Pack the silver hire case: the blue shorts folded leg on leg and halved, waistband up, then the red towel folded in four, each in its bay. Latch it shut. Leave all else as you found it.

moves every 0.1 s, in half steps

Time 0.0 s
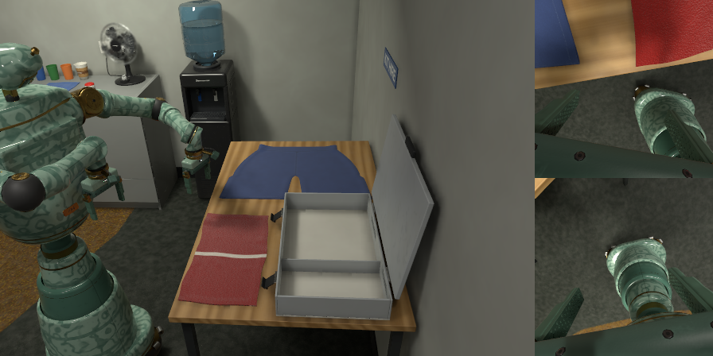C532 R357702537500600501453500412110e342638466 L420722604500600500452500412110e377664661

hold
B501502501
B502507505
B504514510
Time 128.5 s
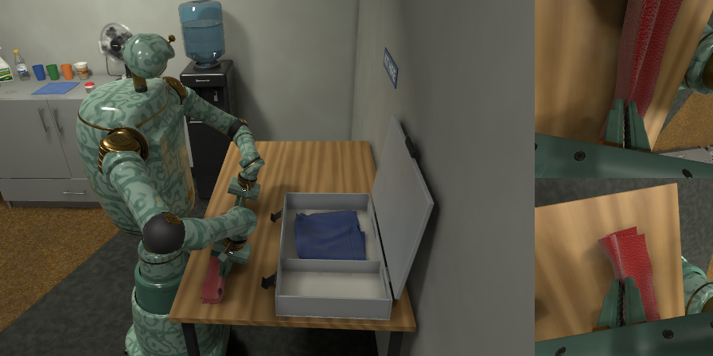C532 R452737491466594502406466507005e432651437 L459737577466594503406466507004e458684644

R525528498501500504500 L525528498501500504500
R525526498501500504500 L525526499501500504500
R525526499499500504500 L523526499499500504500
R523524499499500504500 L523524499499500504500
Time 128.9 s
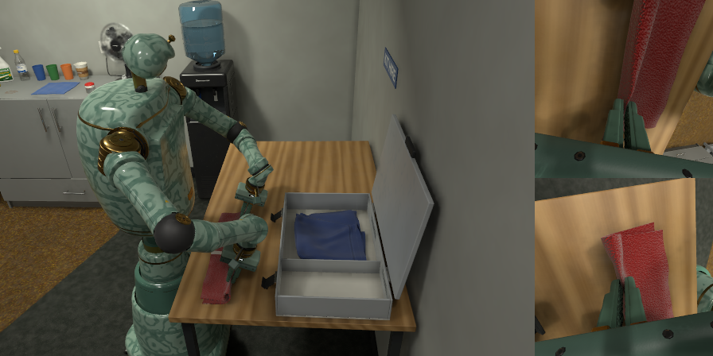C532 R458743491463593503407463507005e437655441 L464743576463593502407463507004e458685641

R521522499501500504500 L521522499501500504500
R521520497 L521520499501500504500
R519518498500500502500 L519518498
R517516498499500504500 L516516500502500502500
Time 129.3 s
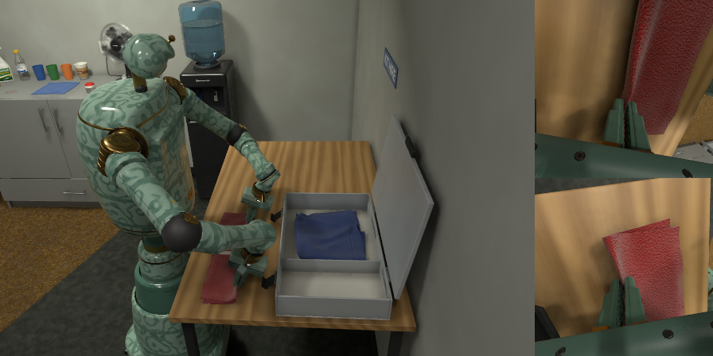C532 R462748490460592503408460507005e440657445 L468747576461592503408461507004e458687638

R515514499 L514514501501500504500e495510485
R508508500 L508508500e494508488
Le498502498
hold
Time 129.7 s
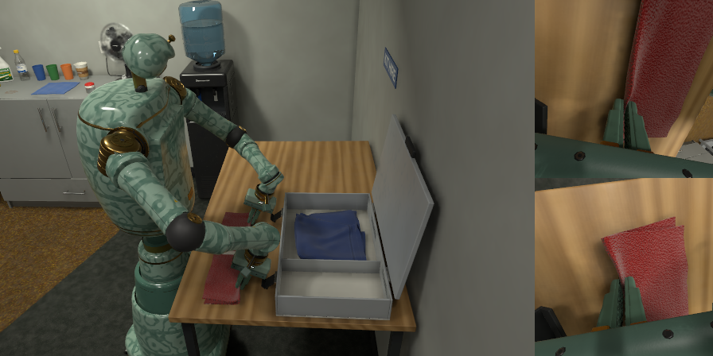C532 R463749490460591503409459507005e442659447 L470749576459591503409459507004e457688636

hold
R500500500500500500517 L500500500500500500518
hold
R500498500
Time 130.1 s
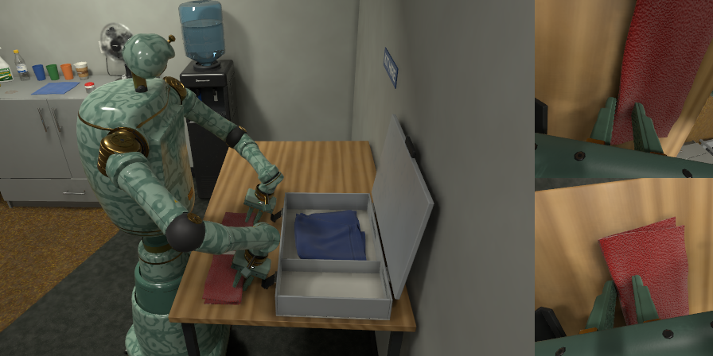C532 R463749490460591503409459507022e442659447 L470749576460591503409460507022e457688636

R500498500
hold
R504496499501500496500 L504496499499500496500
R511492498500500492500 L511492498500500492500
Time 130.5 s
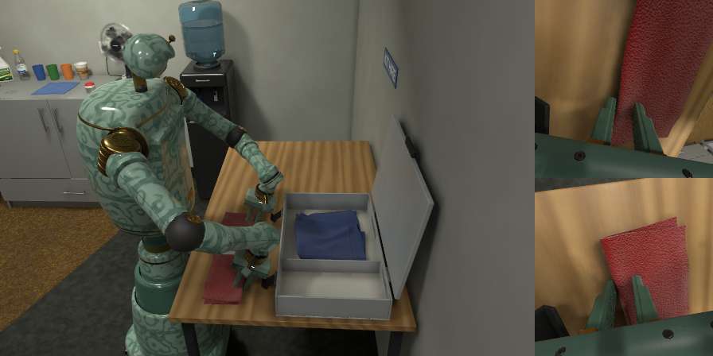C532 R464749490460592503408460507022e441659446 L470749576461592503408460507022e457688636

R515484499498500489500 L515484499498500489500
R515476499499500487500 L515476499499500487503
R511464498498500483500 L513462499498500483500
R506456499498500483500 L508456500498500483500
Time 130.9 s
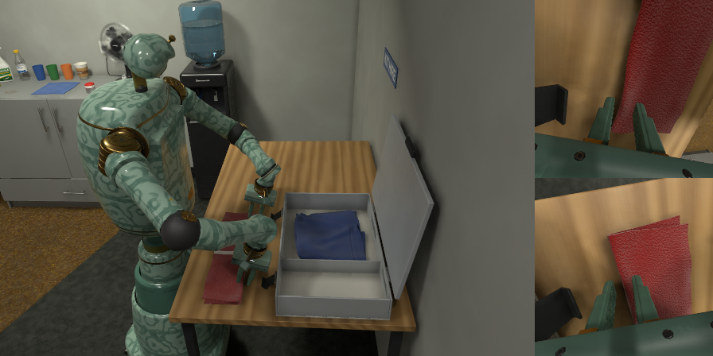C532 R467743490471596502404471507022e440655443 L474742575471596502404471507025e459686638

R502470500498500489500 L504470501498500489500
L500490500501500496500
R500500500
hold
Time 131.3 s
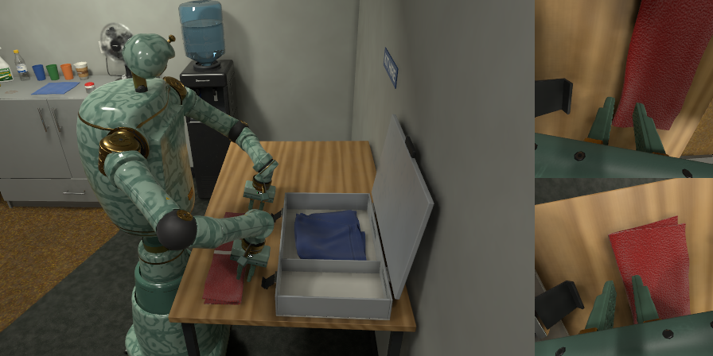C532 R468740490474597502404474507022e438653442 L474740576474597502404474507025e460684640

hold
hold
R496492507500492498504 L501488506498496498500
R495484513501484494507 L502476511499490494500
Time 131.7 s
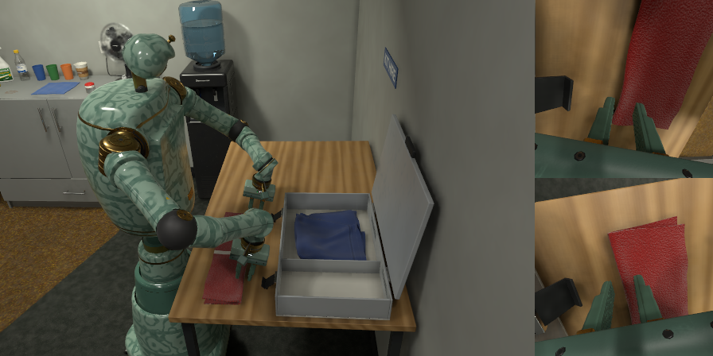C532 R467739491475597501403475503029e438653442 L474739576476597501403476505025e460684641

R494480517502478492500 L503470515500486492500
R492478519502476492503 L502468517500486490503
R491478521502476492500 L502466519500486490500
R491478523502474492503 L502466519500484490500
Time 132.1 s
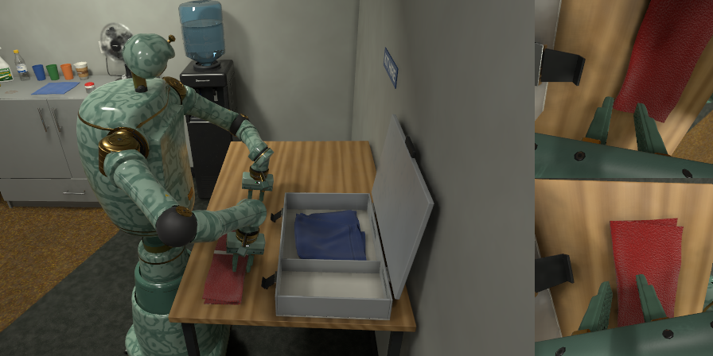C532 R466735495481598499403481486035e439650441 L474732580483599499402483495028e460680647

R490480524502472490500 L501464521500482490500
R490482526502470490504 L503464521500482490500
R489484528500468490500 L505464524502480490500
R489488530500468490503 L504466526502478492504e498480526
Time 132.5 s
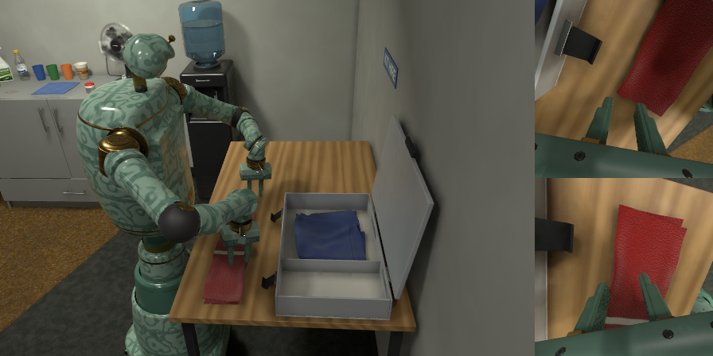C532 R464731501489599496407489464042e440648442 L475724585491600498402491480028e461675653

R489494530502466492500 L504466528501478494500
R490498533503464495504 L504466530501476496500
R490500535503464497500 L506466528502474498500
R490500535502464498503 L506466528502474498500
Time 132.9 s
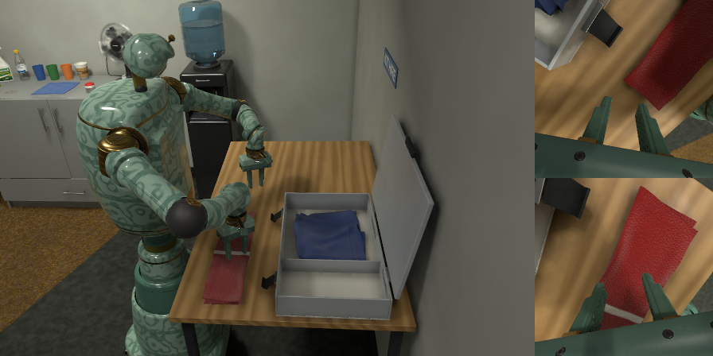C532 R461731508494600496420493441049e444648445 L476717591494600498407494463032e460669659

R488500536502462498500 L505468530500476498500
R487500538502462498504 L505468532500474498503
R488502536502464498500 L503468531502474498500
R490504537502464498503 L505470530502476498500
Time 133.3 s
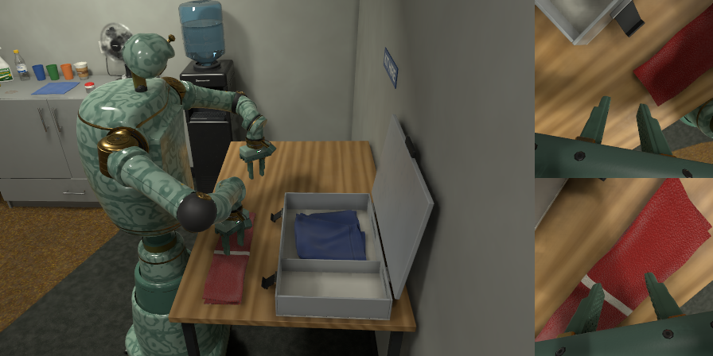C532 R459731515496600496439495421056e449648451 L477710597496600498416496446035e460663666

R490506537504464499500 L505472530502476498500
R490506537504466499503 L505474530500476498500
R490508537502466498500 L504476530500478498500
R490508535502468498500 L504478528502478498503
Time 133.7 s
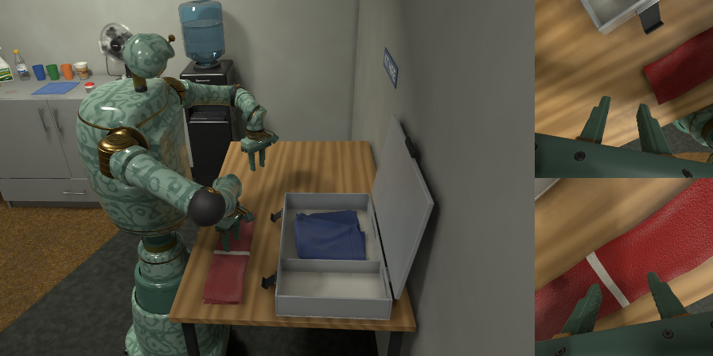C532 R457733522498600498458497409059e454648457 L478705603498600498425497434035e458657671

R490510533502470498500 L504480526502478498500
R491512531502472498505 L504482526500480498500
R491512531502474498500 L503484523500482498500
R493510529502476498500 L503486523502484498500
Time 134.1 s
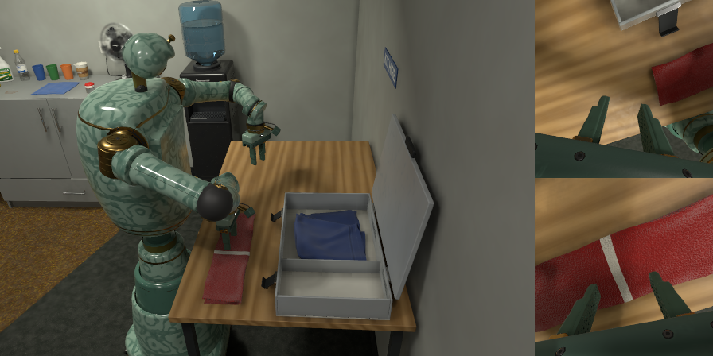C532 R455735529499600499479499402064e458650464 L479701608499600499436499423038e455653675

R494512527502476498500 L503488521502484498500
R493512523500480498500 L504490519500486500500
R494506515500488500500 L502494511500492500503
hold
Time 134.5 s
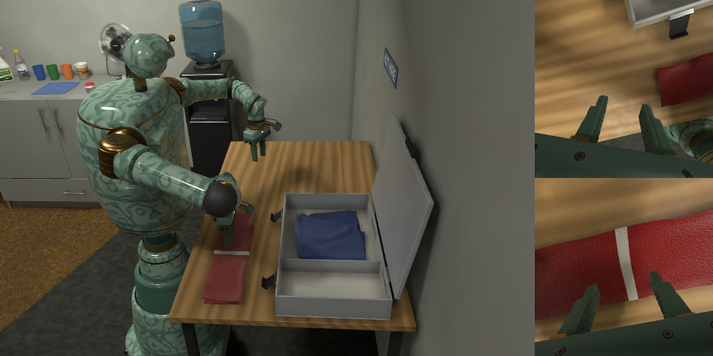C532 R454737534500600500493500400064e460651469 L480699612500600500444500417041e453651678

hold
hold
hold
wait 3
R498502498
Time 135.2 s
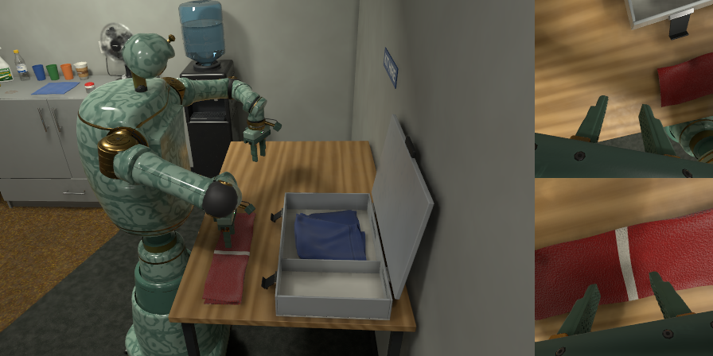C532 R454737534500600500493500400064e460651469 L480699612500600500444500417041e454651678

hold
hold
hold
R500508500
R498516502
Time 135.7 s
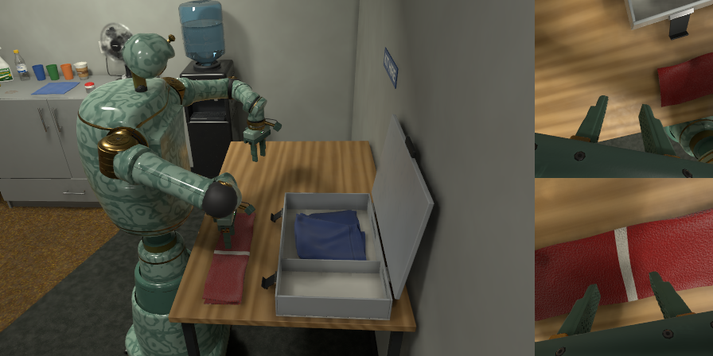C532 R454738534500600500493500400064e460651469 L480699612500600500444500417041e454651678

R498524502
R498528500
R498530500
R498530500
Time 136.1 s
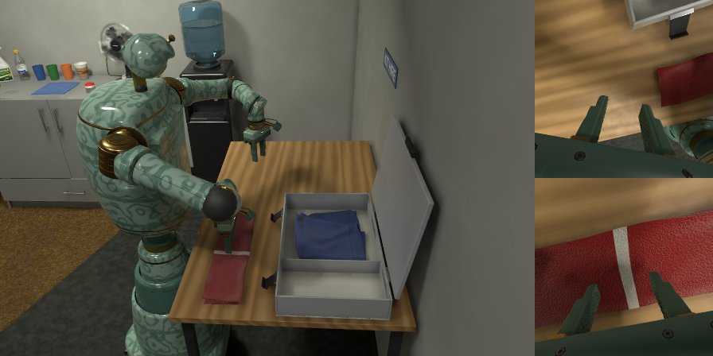C532 R454744534500600500493500400064e459655470 L480699612500600500444500417041e454651678

R498530500
R498528500
R498524500
R498520500
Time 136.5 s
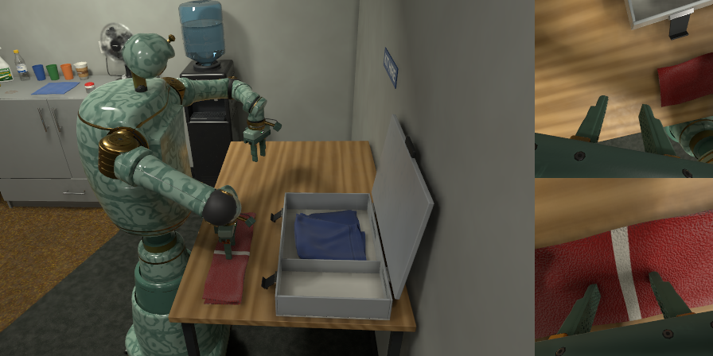C532 R453750534500600500493500400064e459659471 L480699612500600500444500417041e454651678

R498512500
hold
hold
R498506500500500500492
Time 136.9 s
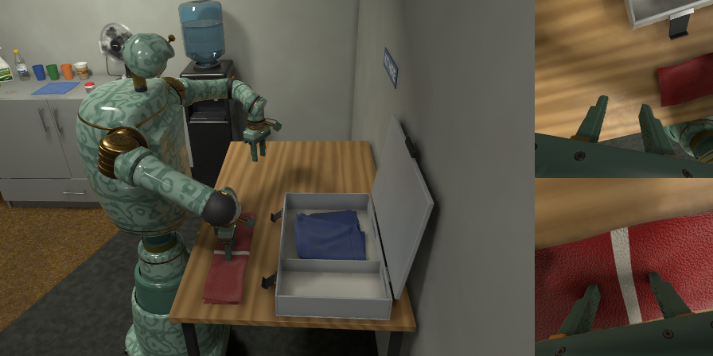C532 R453751534500600500493500400064e459660471 L480699612500600500444500417041e454651678

hold
R498506498500500500497
R498506498500500500490
hold
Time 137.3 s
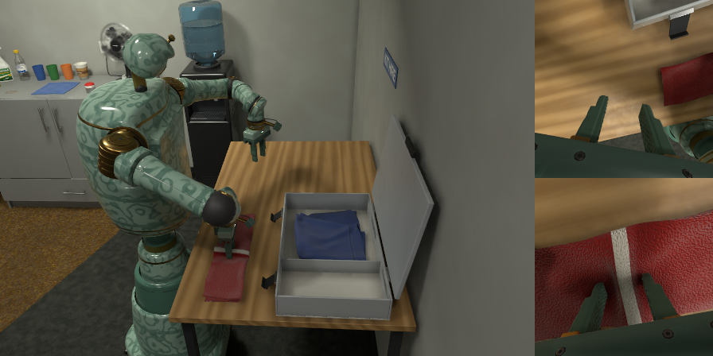C532 R453751534501600500493500400047e458660471 L480700612500600500444500417041e454651678

hold
R498506500500500502490
hold
R498506498500500500492
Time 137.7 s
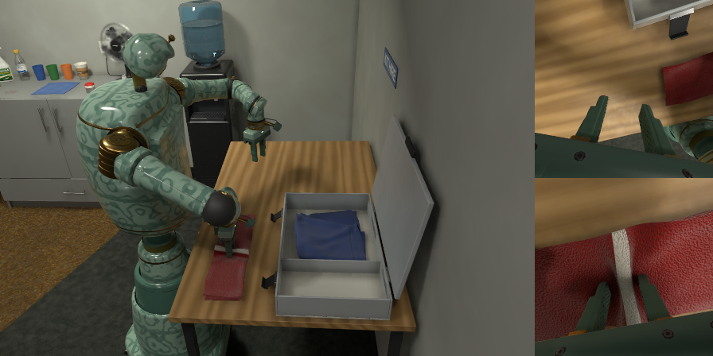C532 R453751534500600500493500400037e459660471 L480699612500600500444500417041e454651678

hold
R498506498500500500490
hold
R498506498500500502490
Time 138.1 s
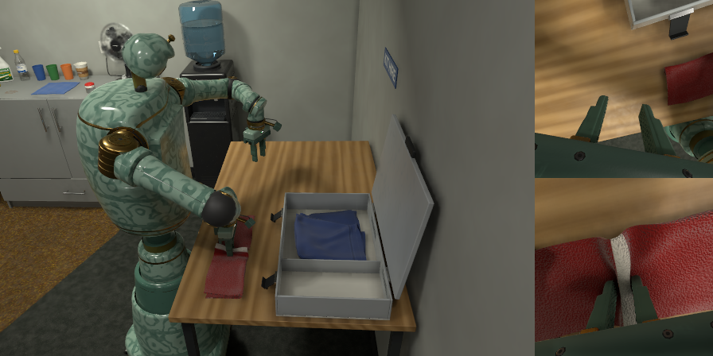C532 R453751534500600500493500400021e458660471 L480699612500600500444500417041e454651678

hold
R500506498498500500493
R500506498498500500493
R500506500500500500494
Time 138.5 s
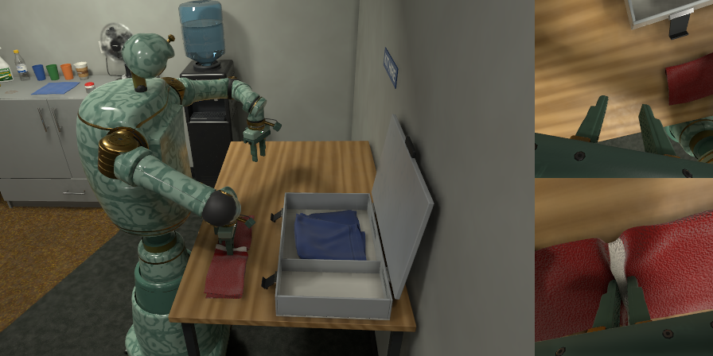C532 R453751534500600500493500400010e459660471 L480699612500600500444500417041e454651678

R500506498500500500494
R498506498500500500495
R498506498500500500495
R500506498500500500495
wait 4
R500490498
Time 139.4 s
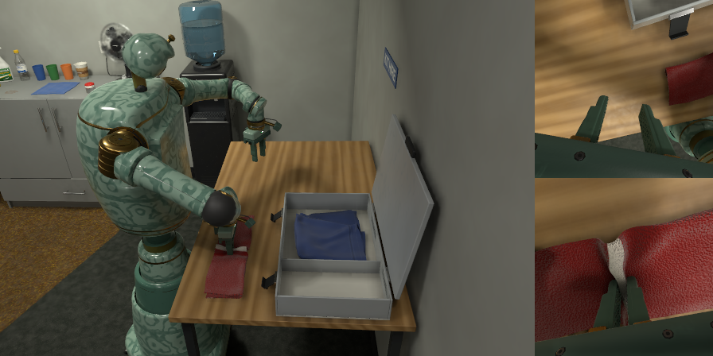C532 R453751534500600500493500400010e458660471 L480699612500600500444500417041e454651678

R500474498
R498464500
R498458500
R500452500
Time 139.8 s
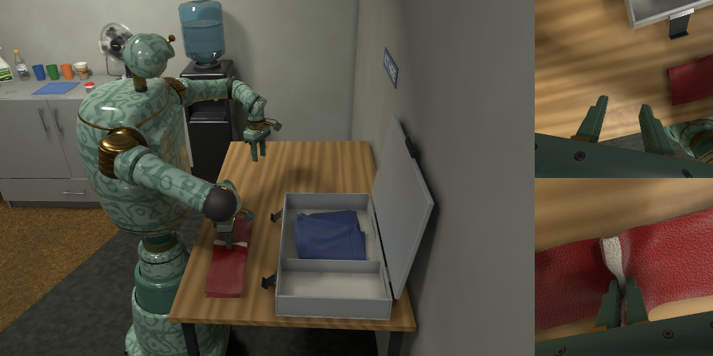C532 R453743534500600500493500400008e459655470 L480699612500600500444500417041e454651678

R500452500
R500450500
R500448500
R500444500
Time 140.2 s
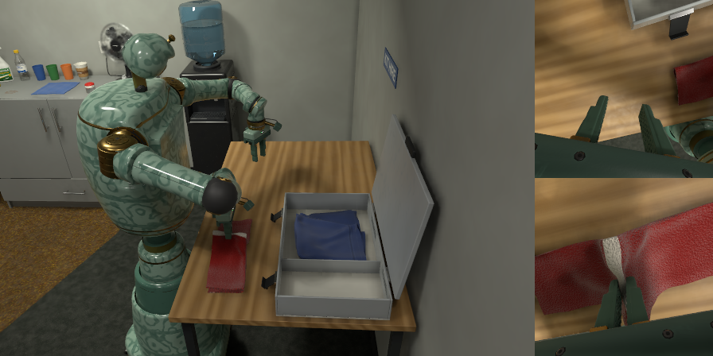C532 R453732534500600500492500400008e460648468 L480699612500600500444500417041e454651678

R500444500
R502442500
R502440500
R502438500500502498500
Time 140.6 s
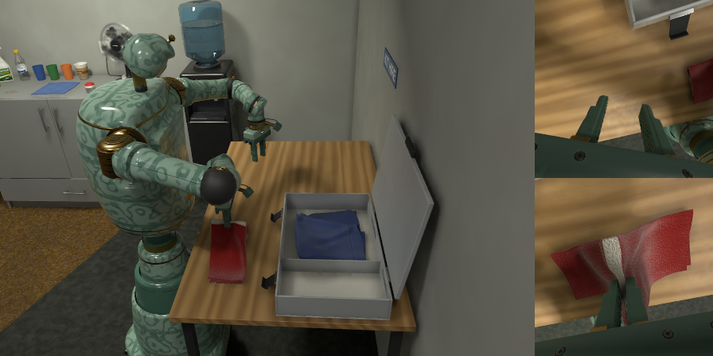C532 R454719534500600500492500400008e461639466 L480699612500600500444500417041e454651678

R502434498499504496500
R504432499499506496500
R505430497499506496500
R507430495499506496500
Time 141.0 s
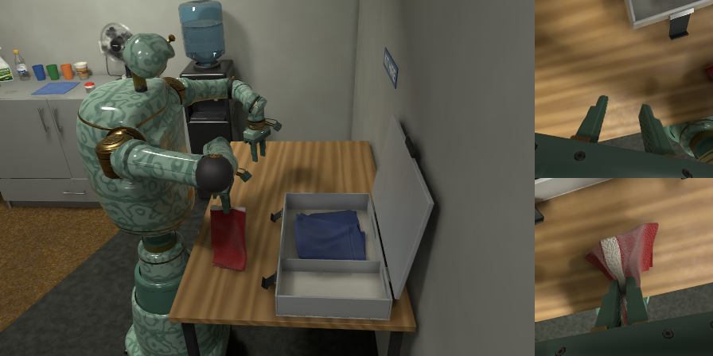C532 R455705533504600500488500401008e460630464 L480700612500600500444500417041e454651678

R509434496499508494500
R509442496501510494500
R512450494501514496500
R513456489501522496500
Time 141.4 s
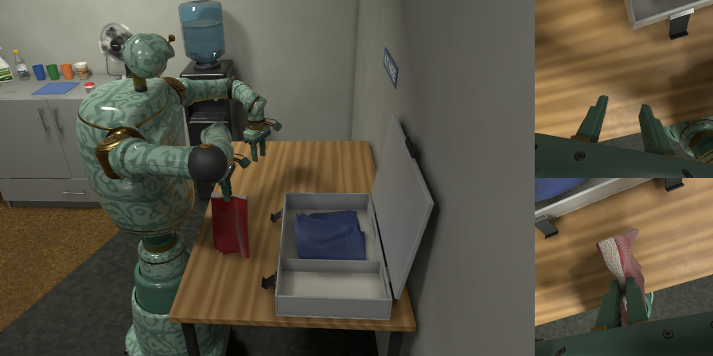C532 R458693532508600500479501402008e457622462 L480699612500600500444500417041e454651678

R514460483503528495500
R517462477503530495500
R519464471503530495500
R520466468503530495500
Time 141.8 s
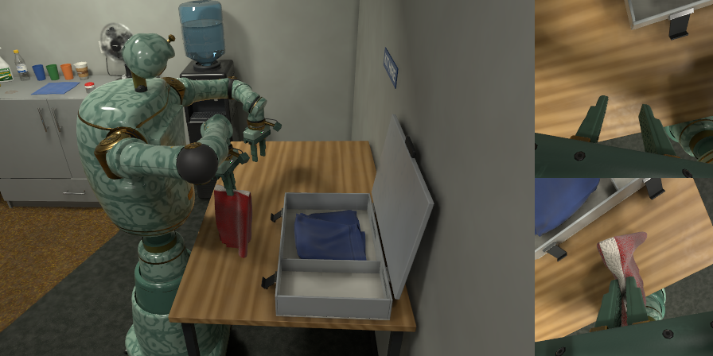C532 R461686528511599500461505408008e453618456 L480699612500600500444500417041e454651678

R520468466503530495500
R523470462501530494500
R525472461501530494500
R525476461503530495500
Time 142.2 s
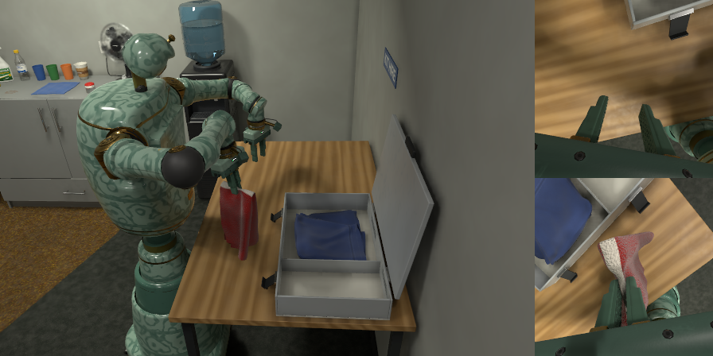C532 R467679519515599500441509420008e446616449 L480699612500600500444500417041e454651678

R525480461503530495500
R527484463504530493500
R530488466504530493500
R532490466506528493500
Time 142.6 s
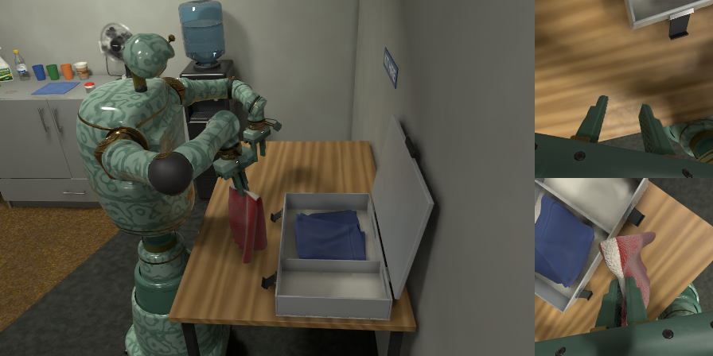C532 R473676511520598499425515435008e440616443 L480699612500600500444500417041e454651678

R532490466506528493500
R534490469506528493500
R536492469508528494500
R536494469508528492500
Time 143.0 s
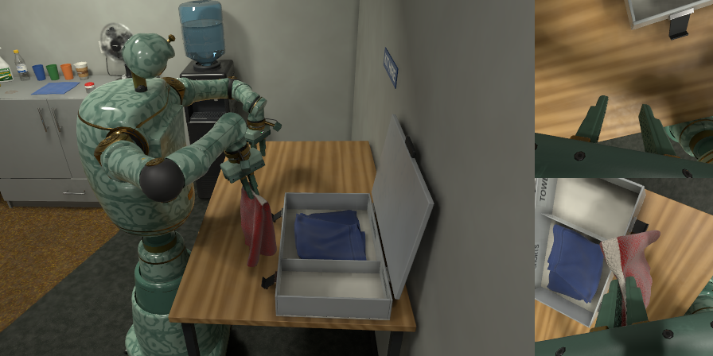C532 R481674504524597500415521452008e436618440 L480699612500600500444500417041e454651678

R536494469508526492500
R538492470506526493500
R540494470506526493500
R541496472506526493500
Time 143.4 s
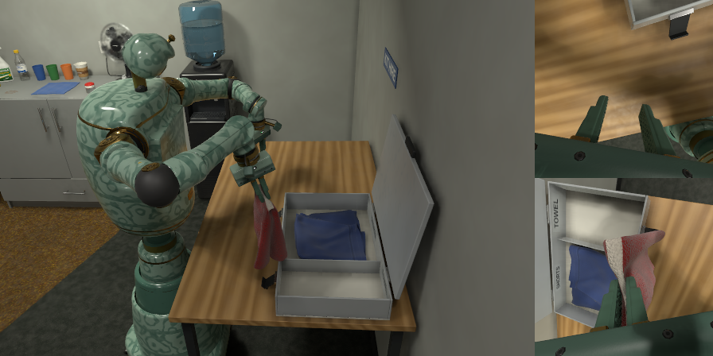C532 R489673498529596500409527470008e434620437 L480699612500600500444500417041e454651678

R539496472508524494500
R539494472506522493500
R539494472506522493500
R538496476506522493500
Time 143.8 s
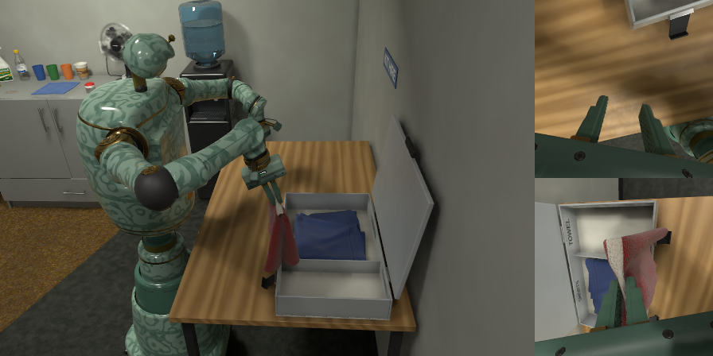C532 R498672492533594499406532487008e433621437 L480699612500600500444500417041e454651678

R536498475506520493500
R536496477505518495500
R534496477505518495500
R534498479505518495500
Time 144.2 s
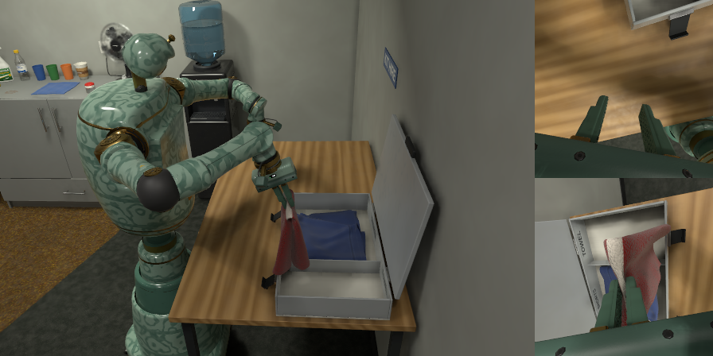C532 R505672488535594498406535499008e434622437 L480699612500600500444500417041e454651678

R531498482503516495500
R519498488503510497500
hold
hold
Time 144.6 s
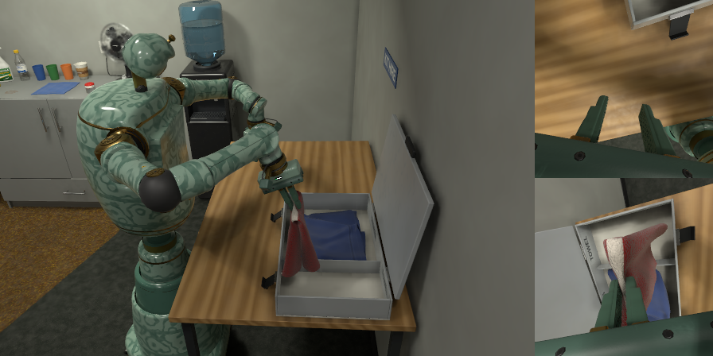C532 R509672485537593498407537507008e435623438 L480699612500600500444500417041e454651678

hold
hold
hold
hold
